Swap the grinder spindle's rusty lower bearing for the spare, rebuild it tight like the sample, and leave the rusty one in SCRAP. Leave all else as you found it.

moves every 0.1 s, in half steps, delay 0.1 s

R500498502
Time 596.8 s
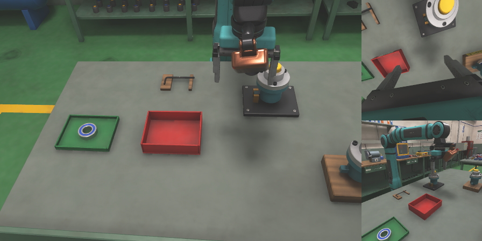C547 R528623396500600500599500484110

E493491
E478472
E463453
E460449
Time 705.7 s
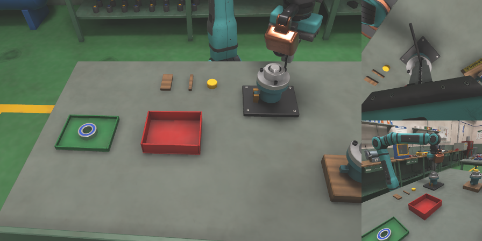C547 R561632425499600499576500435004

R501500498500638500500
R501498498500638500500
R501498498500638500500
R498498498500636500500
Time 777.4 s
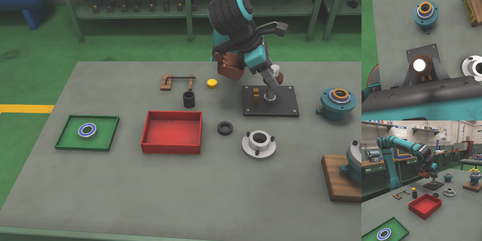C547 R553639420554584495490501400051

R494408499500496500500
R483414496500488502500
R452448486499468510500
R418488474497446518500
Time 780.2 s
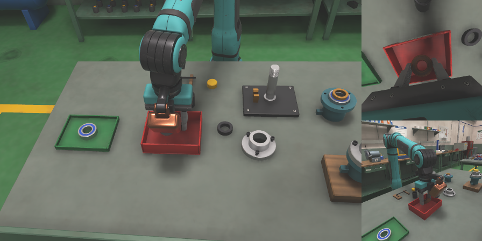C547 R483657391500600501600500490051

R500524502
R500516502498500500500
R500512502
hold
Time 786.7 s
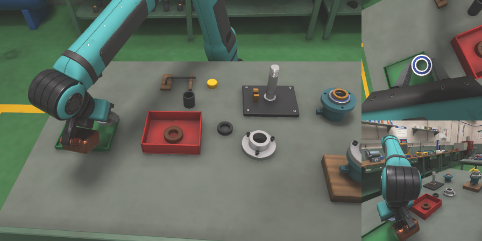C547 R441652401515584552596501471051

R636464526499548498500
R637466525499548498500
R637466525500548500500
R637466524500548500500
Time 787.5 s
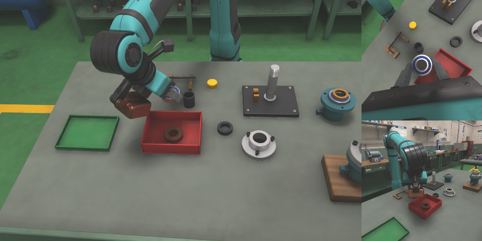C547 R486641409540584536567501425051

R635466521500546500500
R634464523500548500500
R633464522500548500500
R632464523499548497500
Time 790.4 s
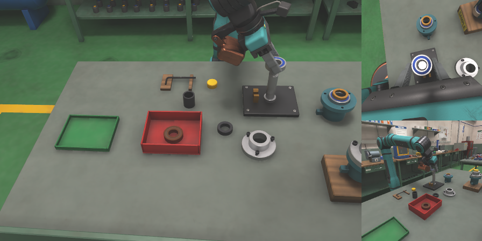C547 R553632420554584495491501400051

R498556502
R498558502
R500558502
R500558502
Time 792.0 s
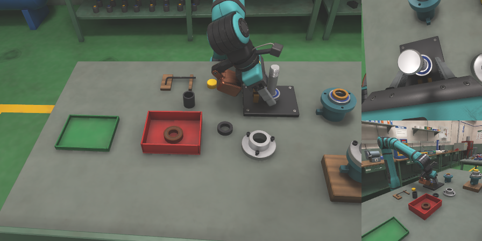C547 R553657420554584495491501400066

R498494502
R498476502
R498454502
R496422502498500502500
R490400501498500504497
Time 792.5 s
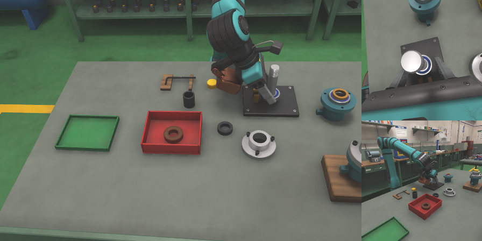C547 R553655420554584495490501400066

R470390503501500510500
R448400503502500516497
R414438504502500524500
R388482505503500530497
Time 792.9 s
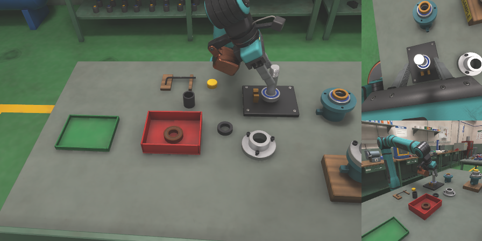C547 R548638420550586495490500400060

R372518506503500536500
R366534507504500538497
R364542507504500540500
R364544507504500540496
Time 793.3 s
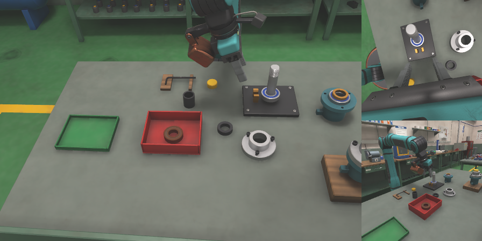C547 R529637421533594497490500400054

R364546507504500540500
R370544507504500538500
R388540507503500534500
R414538504503500526500
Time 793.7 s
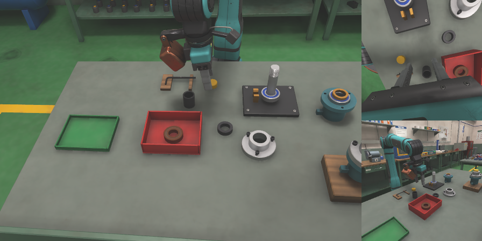C547 R504646422510599499490500400050

R446532503502500518500
R472526503
R488516503
hold
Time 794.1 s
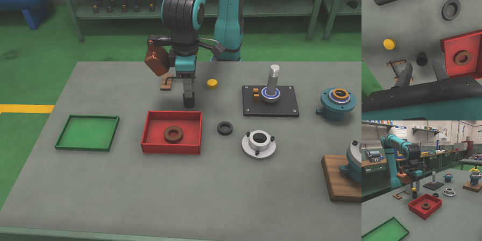C547 R495650422501600500490500400050

R500502502
hold
hold
hold
R500512502
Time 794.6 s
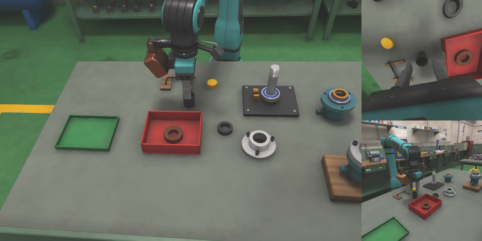C547 R494652422500600500490500400050

R500524502
R500536502
R502536500
R502530502
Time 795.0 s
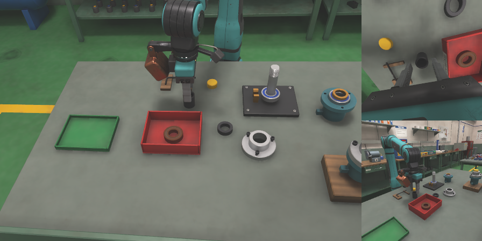C547 R494655422500600500490500400050

R500520502
R500512502
hold
hold
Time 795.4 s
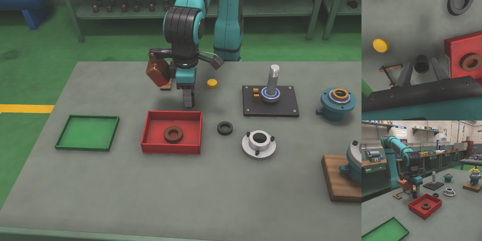C547 R494660422500600500490500400050

R500498502500500500460
R500496502500500500460
R500498502500500500460
hold
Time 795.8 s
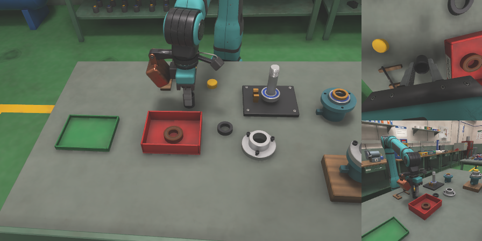C547 R494660422500600500490500400033

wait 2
R506476501
R516452500
R544430500
R574422499
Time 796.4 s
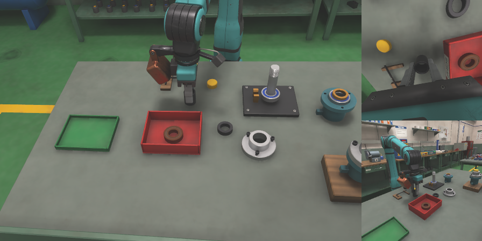C547 R496656422500600500490500400033

R600420498
R614422499
R618422498
R620424498
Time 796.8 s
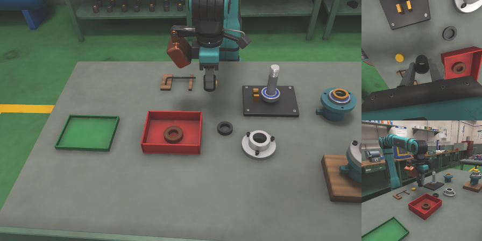C547 R514641421499600500490500400033

R620426498
R620426498
R622428498
R620434498
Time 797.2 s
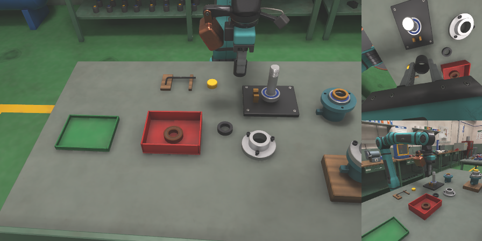C547 R532630421499600500490500400033

R608454499
R590476499
R560496500
R534510501
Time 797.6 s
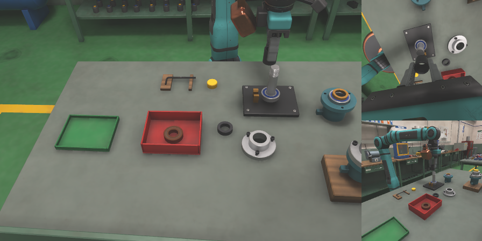C547 R549623420499600500490500400033

R512510501
R504506502
hold
hold
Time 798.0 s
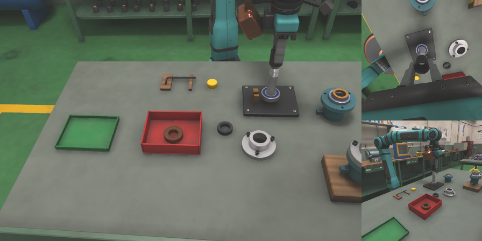C547 R552625420500600500490500400033

hold
R500510502
R500522502
R500538502
R498548502
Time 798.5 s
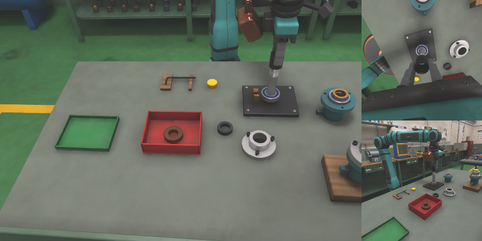C547 R552629420500600500490500400033

R498556502
R498560502
R500560502
R500560502
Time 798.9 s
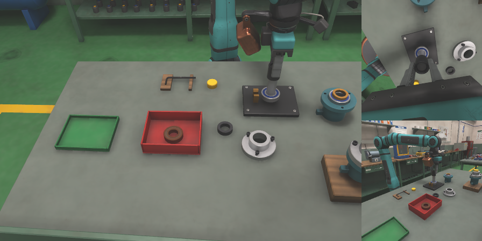C547 R552638420500600500490500400033

R500558502
R500552502
R500538502
R500526502
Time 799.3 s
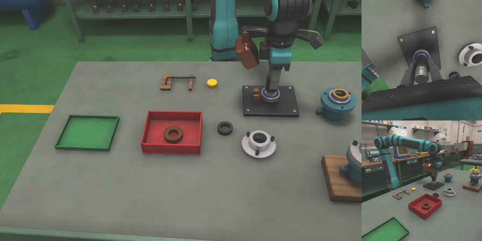C547 R552648420500600500490500400033

hold
R500504502
hold
hold
R500500502500500500516
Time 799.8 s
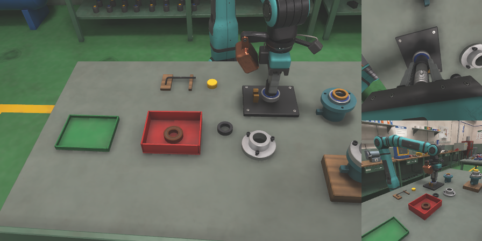C547 R552650420500600500490500400033

hold
hold
hold
R498486502500496500500
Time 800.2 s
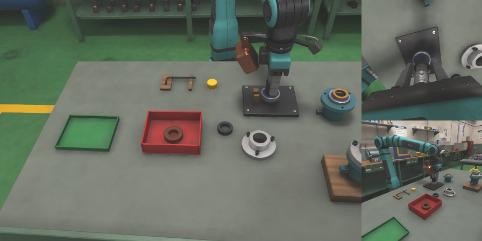C547 R552650420500600500490500400049

R498464502500492500500
R500436502500486500500
R500410502500482500500
R510400499500472500506
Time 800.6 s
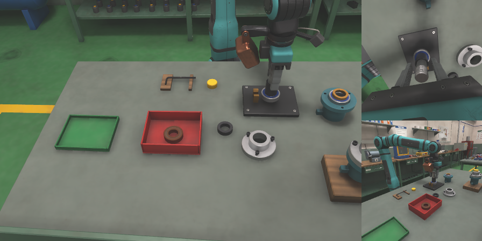C547 R552644420500600500495500400049

R524400493500460500500
R552426482500444500514
R584468472500428500500
R611506465500416500513
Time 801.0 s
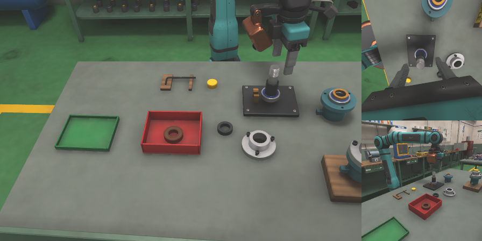C547 R557629418500600500520500402069

R623530459500412500500
R625538459500412500513
R622542460498414499500
R609542465500422497507
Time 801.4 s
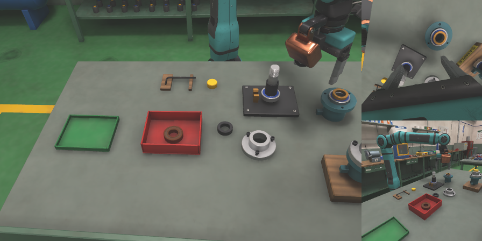C547 R580634410499600500570501429095

R589540472500436497500
R562534481500456497500
R534528490499474498500
R514518497
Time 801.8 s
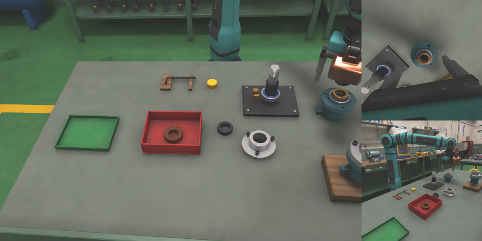C547 R592640406499600500588501452102

hold
hold
hold
hold
R499516503
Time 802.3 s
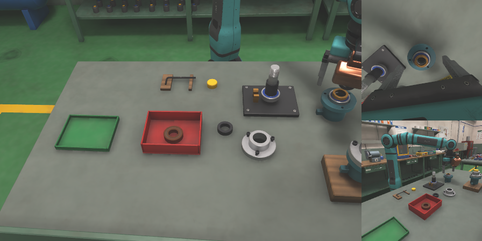C547 R593642406500600500589500455102

R499534503
R498552501
R496554502
R496546502
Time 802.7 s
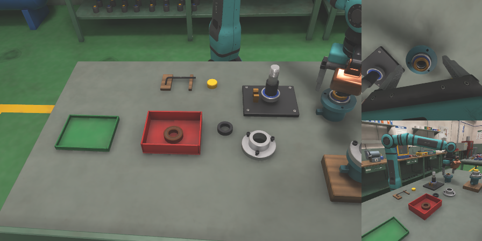C547 R593648406500600500589500455102

R497532504
R499516503
hold
hold
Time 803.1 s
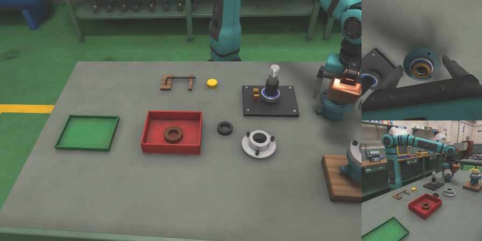C547 R593654406500600500589500455102

R498498501500500500460
R498496501500500500460
R498496501500500500460
R499496503500500500490
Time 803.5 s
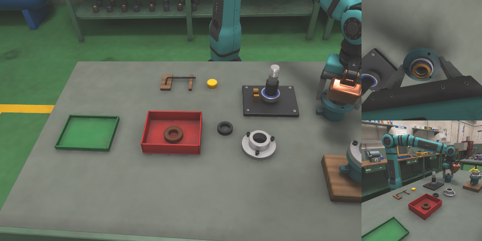C547 R593654406500600500589500455085

R499496503500500500490
R499496503500500500490
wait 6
R497494504
hold
hold
R495472503
R487446505
R466416513
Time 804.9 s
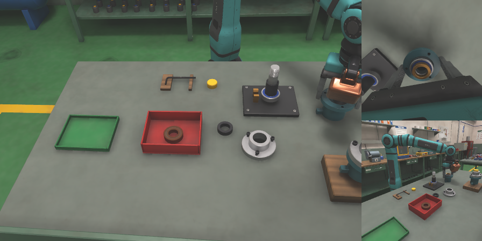C547 R593653406500600500589500455085

R444398522
R424388527
R413388533500502500500
R407390534
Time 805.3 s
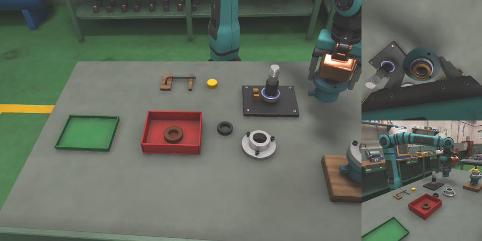C547 R583637409500600500589500455085

R404396536
R394410539
R388428540
R394456539498502501500
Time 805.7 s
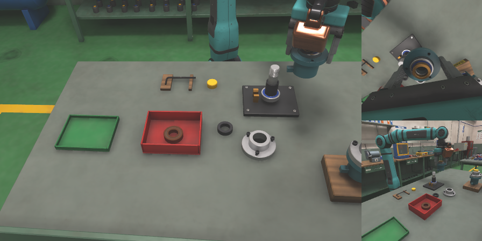C547 R565619416500600500589500454085

R409480534
R438502523
R466512513
R487512505501500502500
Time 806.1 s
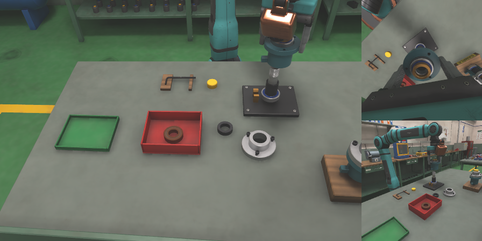C547 R552618420500600499588500453085

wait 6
R499496503
hold
hold
R501508502
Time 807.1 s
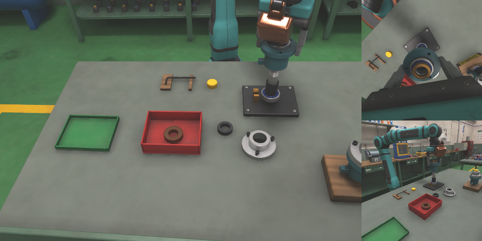C547 R552619420500600500588500453085

R502522504
R502538504
R500548504
R499554503
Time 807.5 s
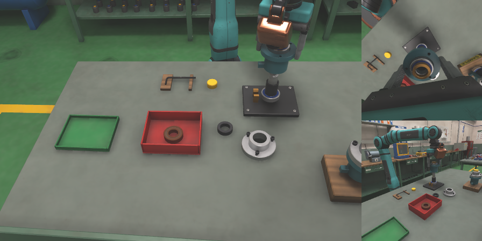C547 R552623420500600500588500453085

R499560503
R501560502
R499562503
R499560503
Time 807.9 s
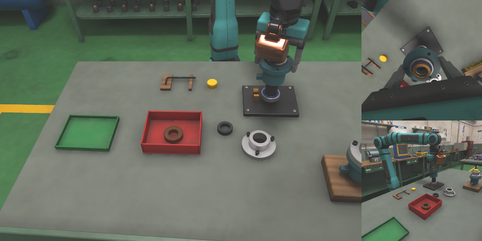C547 R552634420500600500588500453085

R499558503
R499550503
R501540502
R501528502
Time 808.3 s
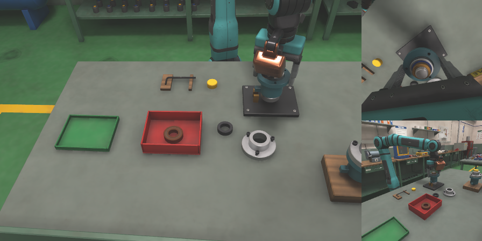C547 R552644420500600500588500453085

R501518502
R499510503
hold
hold
R501496502
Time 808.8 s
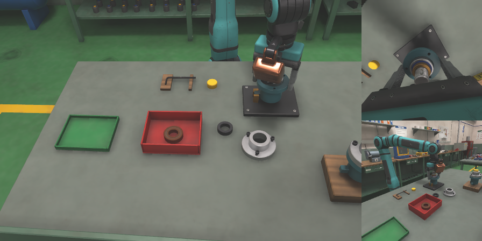C547 R552648420500600500588500453085

hold
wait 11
R499498503500500500517
hold
hold
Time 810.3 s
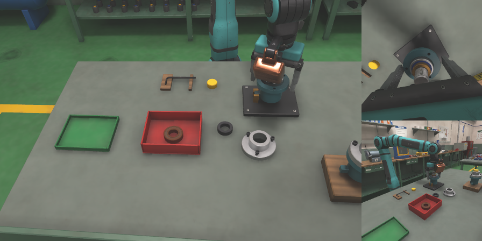C547 R552648420499600500588500453102

hold
R501490502
R501474502
R495450498500494500496
R485420492500482500500
